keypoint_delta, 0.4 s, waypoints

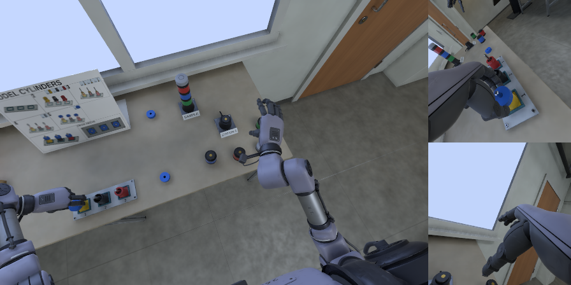R 150 560 313, -13 68 72, 24 -68 69, 96, tips 15 -12 123, 26 105 124, 5 106 125, -16 106 122, -40 102 103. L -560 768 31, -1 100 -1, -94 -1 -34, 41, tips 14 -18 124, 23 -74 125, 5 -73 125, -12 -43 56, -28 -40 51. Base. Camera 1685, 0 93 37, 100 0 0

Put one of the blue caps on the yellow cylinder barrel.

R500500499500501500500501500 L499499498536501452471500550t500505500i501492500m500493500r500502506l500501504 B500500500
